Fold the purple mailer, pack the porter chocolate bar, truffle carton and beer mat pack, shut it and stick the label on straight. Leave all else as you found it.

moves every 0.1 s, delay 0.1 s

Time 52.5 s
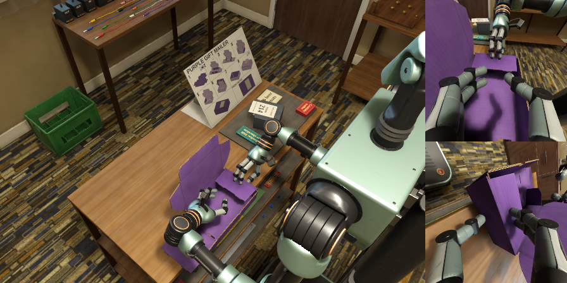C550 R528783438452565441443426464044t500473645i512530646m488539646e617741421 L506764411553542573581500441029t500523645i512476646m488477646e532738312

R498501502508489510500 L530509537
R500501500 L527511532
R501501499501500500500 L517507519
L507503507
hold
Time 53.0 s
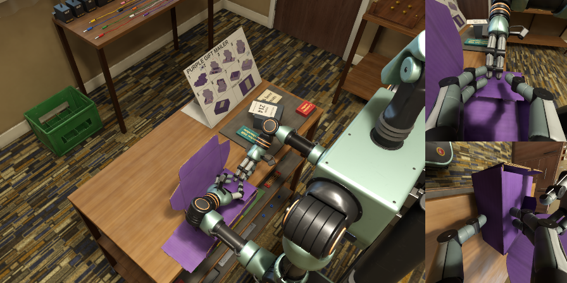C550 R526783439452564440459423450042t500474645i512531646m488537646e615741423 L518768426553542574581500442030t500524645i512476646m488477646e547742331

hold
hold
hold
L500499499
hold
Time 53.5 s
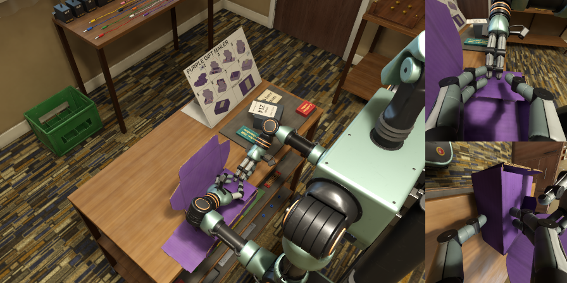C550 R526783439452564441459424450042t500474645i512530646m488537646e615741423 L518768426553542574581500442030t500524645i512476646m488477646e548742331

hold
hold
hold
hold
hold
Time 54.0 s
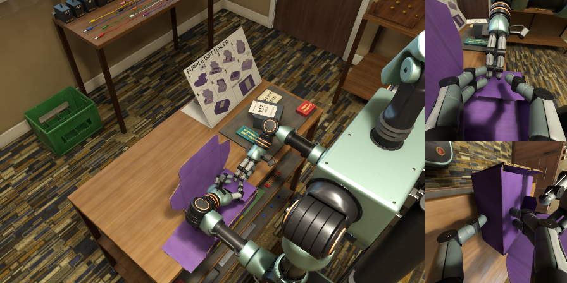C550 R526783439452564441459424450042t500474645i512530646m488537646e615741423 L518768426553542574581500442030t500524645i512476646m488477646e547742331

hold
hold
hold
hold
hold
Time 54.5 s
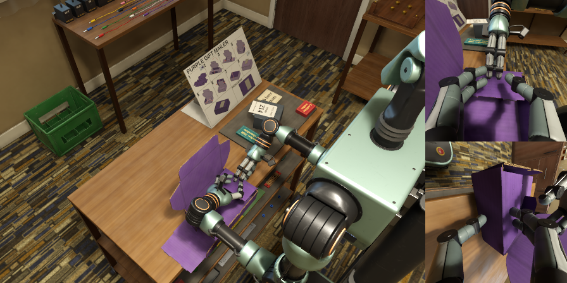C550 R526783439452564441459424450042t500474645i512530646m488537646e615741423 L518768426553542574581500442030t500524645i512476646m488477646e547742331

hold
hold
hold
hold
hold
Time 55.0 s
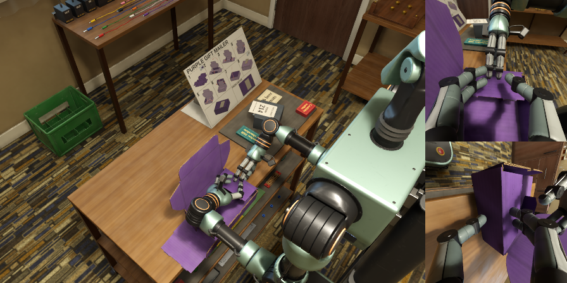C550 R526783439452564441459424450042t500474645i512530646m488537646e615741423 L518768426553542574581500442030t500524645i512476646m488477646e547742331

hold
hold
hold
hold
hold
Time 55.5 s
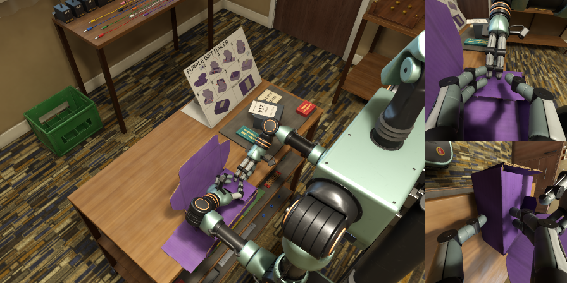C550 R526783439452564441459424450042t500474645i512530646m488537646e615741423 L518768426553542574581500442030t500524645i512476646m488477646e547742331

hold
hold
hold
hold
hold
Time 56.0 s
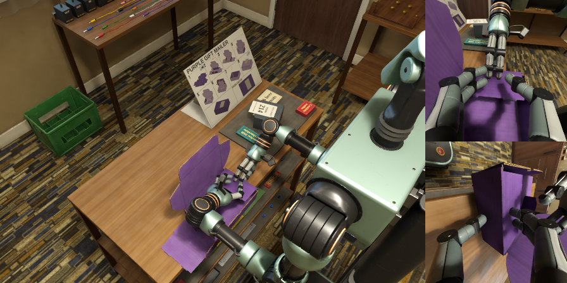C550 R526783439452564441459424450042t500474645i512530646m488537646e615741423 L518768426553542574581500442030t500524645i512476646m488477646e547742331

hold
hold
hold
hold
hold
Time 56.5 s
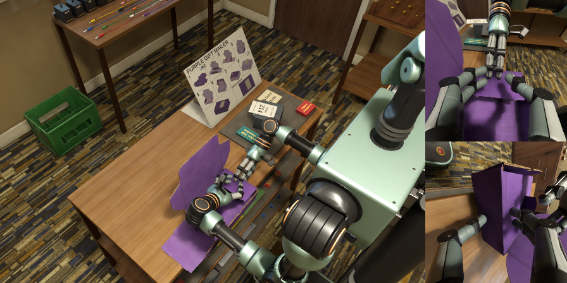C550 R526783439452564441459424450042t500474645i512530646m488537646e615741423 L518768426553542574581500442030t500524645i512476646m488477646e547742331

R503502503496500503500 L502512502500499500500
R505503507491499507500 L504524505
R505505507488499509500t500503500i500492499m500497500 L505528506500499500500
R504506505487500509500 L504525506
R503506503488501509500t500503500m500497500 L504525505m500499501
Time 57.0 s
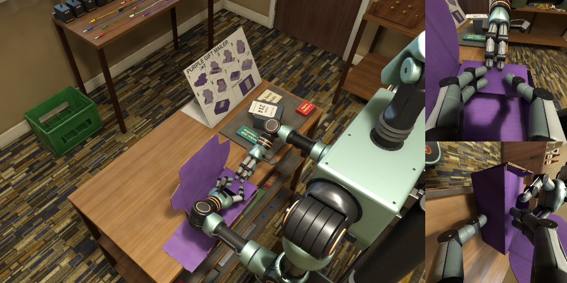C550 R527784441447551432468414460040t500476645i512530647m488535646e617741428 L519777428552542575582500443030t500524645i512476646m488478646e548742333

R503505502490501508500t500504499i500491498m500496499 L505524505
R502503501493501506500t500504499i500490499m500496500 L506521505m500498501
R502501501495500504500t500505499i500489498m500496500 L505517504
R501500500497500502500t500505499i500489498m500496500 L503509502
Rt500507498i500488497m500495499
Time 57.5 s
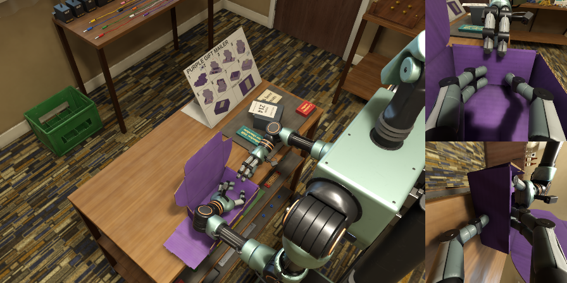C550 R528785442442535427477406473033t500479644i512527647m488531646e618740434 L521787431552542574582500443030t500524645i512476646m488477647e548742336

Rt500508498i500487497m500495499 L501500500t500500501
Rt500509498i500486497m500494499
R500499498499500501500
R500494498496500503500t500504499i500491498m500497500 L501502501
R500490498493500505500t500495500i500500499m500501500 L503504502
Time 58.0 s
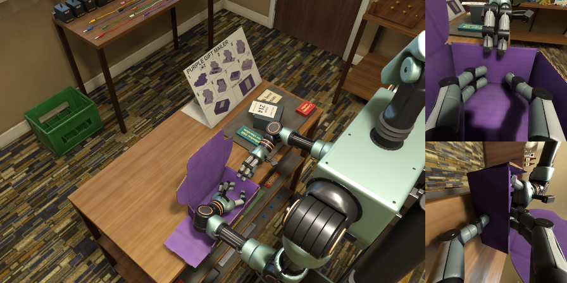C550 R528785442442534427478406474030t500479644i512525647m488528646e618740434 L521788431552542574582500443030t500524646i512476646m488477647e548742337

R500491498494500505500t500488501i500507500m500504501 L505505503
R500495498t500489501i500509500m500505501 L507504504m500501500
R499499497498500502500t500492501i500507500 L509502505
R499501496498500502500t500493501i500503500 L510501505
R498502496497500502500 L511501507t500501500i500501501
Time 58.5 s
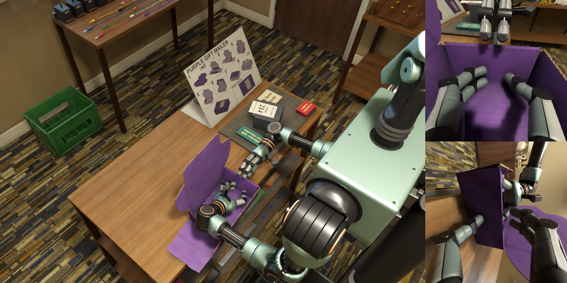C550 R528782442440527425483404480046t500469645i512532647m488531647e618740435 L523789432551542575582501443029t500523645i512475646m488477647e549742338

R497502495497500502500t500494501 L511501509i500503501
R496502494 L511501509t500504501i500504501m500499500
R496501493 L511501508i500504501
Rt500498502
Rt500500502 Lt500504501i500505501
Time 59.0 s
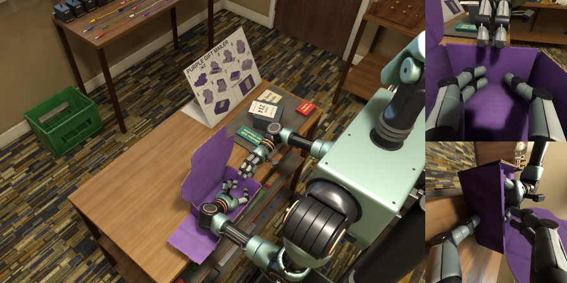C550 R528783442440526424483403480052t500462645i512532647m488532647e618740436 L525789434551542575582501443029t500522645i512475646m488477646e551741339

Rt500502502 Lt500504502
R496500493t500503502 Lt500504502
Rt500504501 L508502505t500505502i500505501
Rt500505501
hold
